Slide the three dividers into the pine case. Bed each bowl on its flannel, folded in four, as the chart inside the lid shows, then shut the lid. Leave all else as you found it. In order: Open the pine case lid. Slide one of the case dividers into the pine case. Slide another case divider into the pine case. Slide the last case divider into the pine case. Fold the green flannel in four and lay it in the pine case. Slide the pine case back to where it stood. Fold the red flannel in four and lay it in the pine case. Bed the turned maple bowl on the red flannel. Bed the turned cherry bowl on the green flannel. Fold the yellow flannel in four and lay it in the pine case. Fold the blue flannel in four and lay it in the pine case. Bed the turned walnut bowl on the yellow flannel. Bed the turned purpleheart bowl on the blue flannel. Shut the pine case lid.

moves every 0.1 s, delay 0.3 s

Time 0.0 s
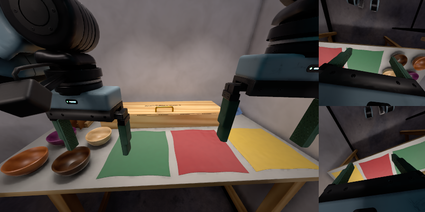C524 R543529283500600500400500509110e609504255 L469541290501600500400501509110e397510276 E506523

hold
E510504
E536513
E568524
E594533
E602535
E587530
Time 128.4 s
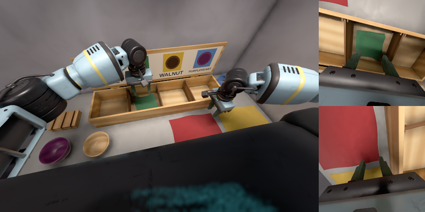C556 R569618323500600500479500598040e633543284 L476601341500600500402500479061e420551289 E488555

L507501490500508500495
R501501500 L510502484500512500500
R501502499 L513502480500515500500
R501502499 L514501478500517500500e499499500
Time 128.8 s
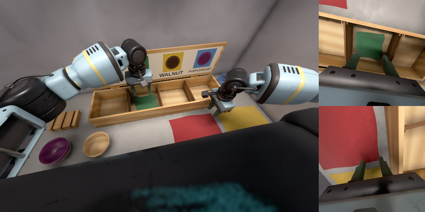C556 R569618323500600500479500598040e633543283 L477601340500600500401500483059e420551289 E488555

L515501478500517500495
R501501500 L515501480500517500500
R501502500 L515504480499517500500
R501502500 L515505484499517500500
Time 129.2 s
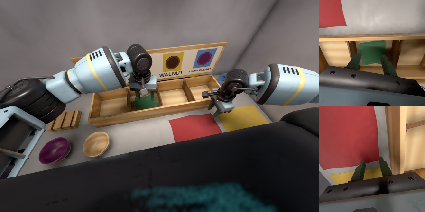C556 R570618323500600500479500598040e633543283 L483602331500600501400500506051e420552288 E488555

L516507488500517500497
R501501499 L517508491500517500500
R501502499 L517510492500517500500
R501502500 L517510493500517499500
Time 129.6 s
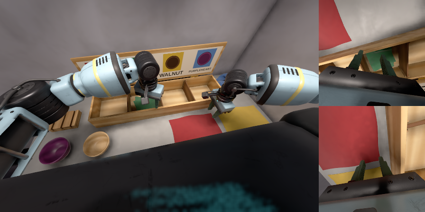C556 R570619323500600500479500598040e633544283 L490604324500600500405500532048e421553289 E488555

R501501500 L517510494500517499497
R501501500 L517510493500517500500
R501502499 L517510493500516500500
R501502499 L517510493500516500500e514500501
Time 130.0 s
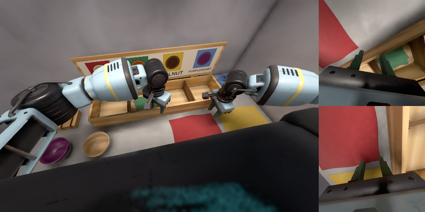C556 R570620323500600500479500598040e633544283 L497608320500600500417500555045e426555289 E488555

R501501500 L517510494500517500496
R501502500 L521513492500518499500
R502503500500500501497 L522517490499518499497
R503502501 L524521489497519498500
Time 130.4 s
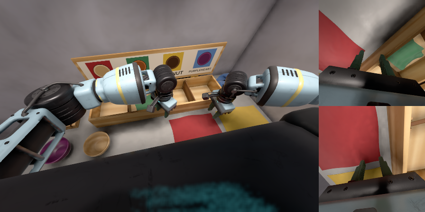C556 R571620323500600500479500598040e634544283 L504612319499600501433499574042e433556291 E488555

L525525488495520498496
R502502502 L525529486494520498500
L501501502500499500500
L498501504499496500500
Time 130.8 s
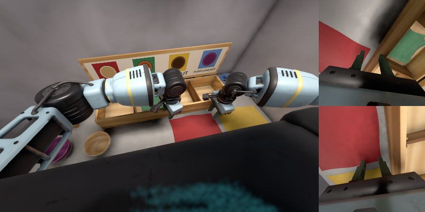C555 R572621323500600500479500598037e634544283 L511612318497600505453494588041e439556292 E488555

L499501504497500499503
hold
hold
hold
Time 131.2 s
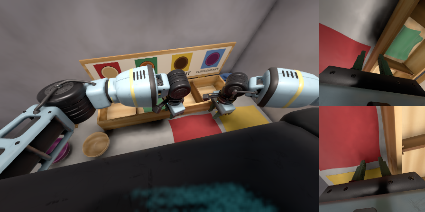C556 R571621322500600500479500598037e634544282 L512612317495600508457491590038e441554291 E488555

B494500501
B480500501
B465500501
B455500501
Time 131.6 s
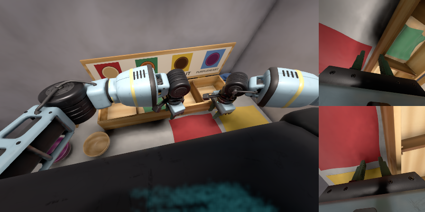C556 R571621322500600500479500598037e634544282 L512612317497600506457493590041e441555291 E488555

B454500500
B462501500
B478500500
hold
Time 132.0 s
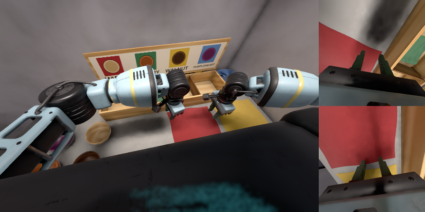C556 R571621323500600500479500598037e633544285 L512612317497600506457493590041e440555294 E489555

hold
hold
hold
hold
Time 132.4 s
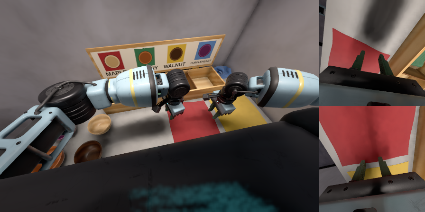C555 R571621323500600501479499598037e634544282 L512612317497600506457493590041e441555291 E488555

hold
hold
R496493504 L496497504500502500500
R492484507501500500497 L491493508501503500497
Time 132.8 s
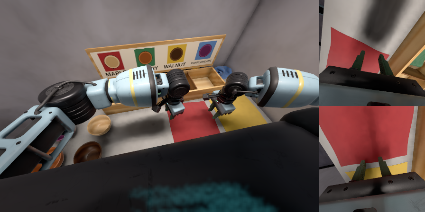C556 R571621323500600500479499598037e634544282 L512612317497600506457493590041e441555291 E488555

R487476512503500500500 L486490512502505500500
R483472516503500500500 L483489515502507501500
R479475519502500500500 L481490518502507501500
R476481521502500501500 L481492519501506500497
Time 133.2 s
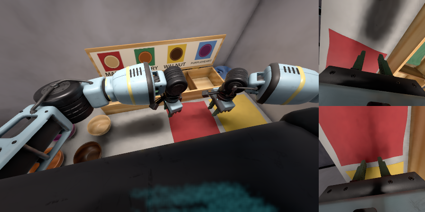C556 R569617325500600502479498598034e633543283 L509610319497600507460492591038e439554291 E488555

R473488525503500501500 L481494521501505500500
R471495527503500500500 L482496521501504500500
R470498528502500500500e472497527 L482498521501504500500
R469499528502500500500 L481499522501504500500
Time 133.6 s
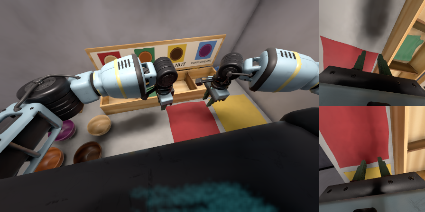C556 R559606333498600506479494598034e628541290 L501606327497599510469490595035e433551291 E488555

R470498528503500501500 L481500522500504500500
R471499526503500501500 L482500521500504500497
R476499522 L486500517501503500500
R483499516 L490500512e497495500
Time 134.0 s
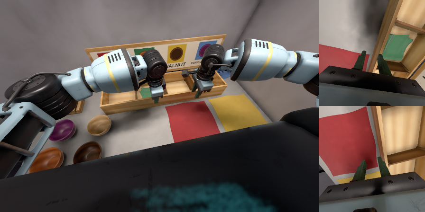C556 R546605345499600509479491597034e615540302 L492605336498599511475489596035e429550291 E488555

R491500508501500500500 L495499506501501501500
hold
L501500500500500500500
L500500500
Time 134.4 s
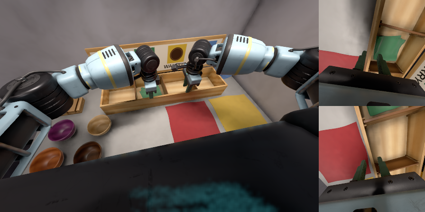C556 R536605354498599511480489597034e605541309 L487605343498599511479488597032e427549291 E488555

hold
hold
hold
R500508501498500500500 L500509499498500500500
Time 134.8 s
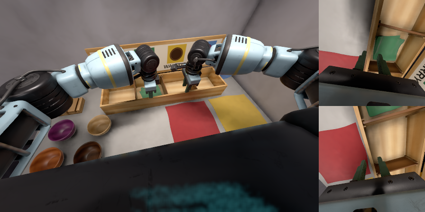C556 R536605354498599511480488597034e604541309 L487605343498599512480488597032e427548291 E488555

R500517501496500499500 L500518499496500499500
R500523500494499499500 L501523500494499499500
R500522500494499499500 L500522501494499499500
R500519500 L501518500496500499500
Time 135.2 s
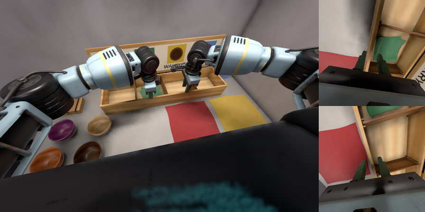C556 R536607354498600509480490597034e603542310 L487607343498600510479490597032e427549291 E488555

R500514500 L500514500
R500507500500500500500 L500508500
R500503500
hold
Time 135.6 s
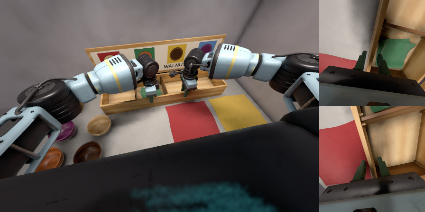C556 R536616354499600503478497598034e600546311 L487616343500600503479497598032e430554290 E488555

hold
R500500500500500500466 L500500500500500500469
hold
hold
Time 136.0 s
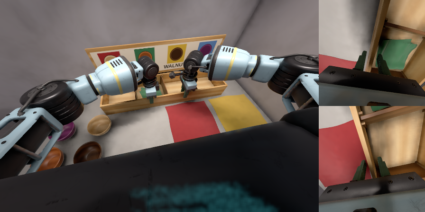C556 R536617354499600503478497598034e600547311 L487617343499600503479497598032e431555290 E488555

hold
hold
hold
hold
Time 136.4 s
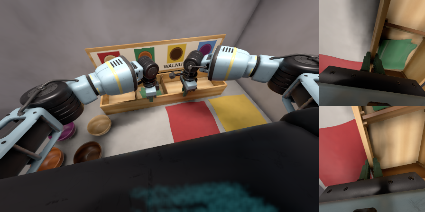C556 R536618354500600502478498598010e599547311 L487617343500600502478498598010e431555290 E488555

hold
R498499502 L498500500
R497499502 L496500500
R494499502 L494500501
R491499503 L491500501
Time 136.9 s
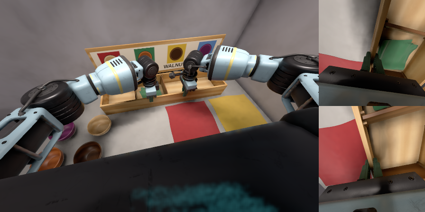C556 R536618354500600501478499598010e599547311 L487617343500600501478499597010e431555290 E488555

R489499503 L488500502
R489499503 L488500502
R488499503 L488500502
R488499503 L488500502
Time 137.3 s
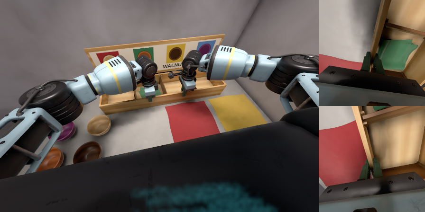C556 R534618354500600501478499598010e598547312 L485617343500600501478499597010e429555290 E488555

R487499503 L487500502
R487499503 L487500503
R488499503 L487500503
R489499503502501501500 L488500502
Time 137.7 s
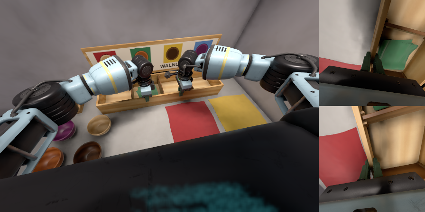C556 R530618354500600501478499598010e594548313 L481617344500600501478499598010e426556289 E488555

R490499503 L490500502
R492499503 L492500502502501500500
R494499502 L493500501
R495499502 L495500501
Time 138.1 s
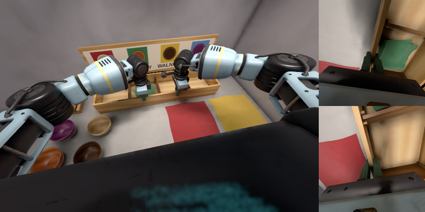C556 R525618355500600501479499598010e590548314 L476617344500600501478499598010e423556289 E488555

hold
hold
L498500501502501501500
hold
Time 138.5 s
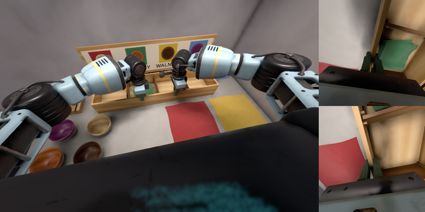C556 R523618355500600501479499598010e588548315 L474617345500600501478499598010e422556288 E488555

R498499502502501500522 L498500501502501501522
R499499502
R501499500 L500499501
R502493499e504493500 L502492500
R501484500e504489500 L502484500e498488502
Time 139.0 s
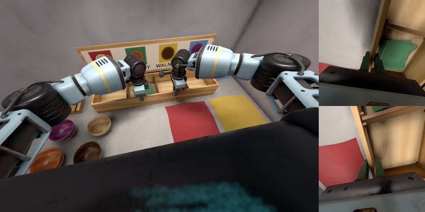C556 R523617355500600502479498598025e588548315 L474617345500600502479498598021e422556288 E488555

R502477500e505487499 L501477500
R503474498500500500503 L503474498500500500503
R509484494 L509484494
R516495489499500500504 L515495489499500500503
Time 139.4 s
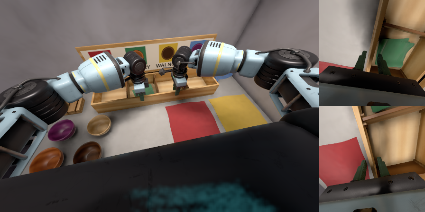C556 R523612355500600503480497598032e589546315 L474612345499600503479497598032e421553289 E488555

R525500483 L523500483
R531500479499500500500 L529500479499500500500
R534501477498500500500 L531501477498500500500
R534503477 L531502476
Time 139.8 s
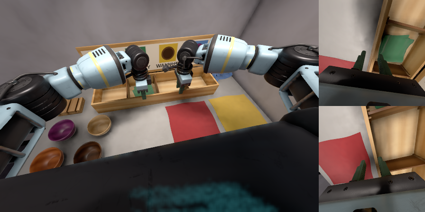C556 R529607352500600502480498598036e594542313 L479607342499600502479498598036e422550289 E488555

R532507478 L530506478499500499503
R531511477 L529510478
R531514478 L528514478e517507501
R530516479499500500500 L528516479e518507500
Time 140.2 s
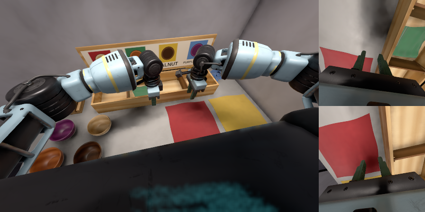C556 R543608342500600501479499598036e609542306 L493608332500600500479499598039e427551290 E488555

R530518479 L528518479e519510499
R529518479 L527519479
R530517479 L527518480
R529517479 L526517480
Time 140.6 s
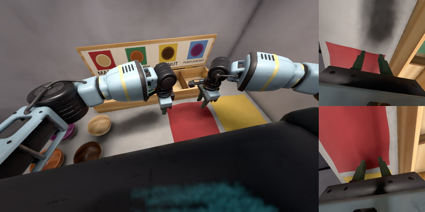C556 R557615333500600500480500598036e622544296 L505614323500600500479500598039e435555291 E488555

R524514483 L521515484
R516511488 L515512488
R508516494 L508516494
R503521498 L502521499
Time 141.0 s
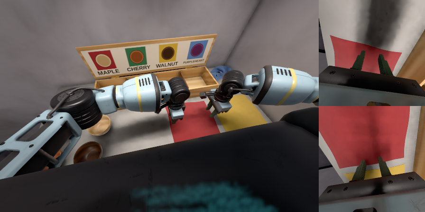C556 R570622324500600500479500598036e632545285 L517622314500600500479500598039e444560290 E489555

R500520500 L500519500
R500515501 L500515500
R500511500 L500511500
R500507500 L500507500
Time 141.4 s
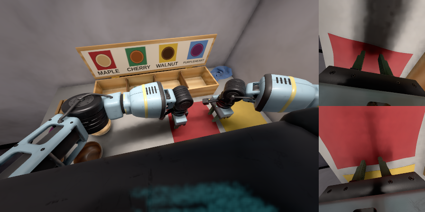C556 R573630321500600500479500598036e634547281 L520630312500600500479500598039e448564288 E488555

L500503500
R500502500500500500503e499498502
R500502500500500500503e499498502 L500501500500500500497
Re499499502 L500501500500500500508
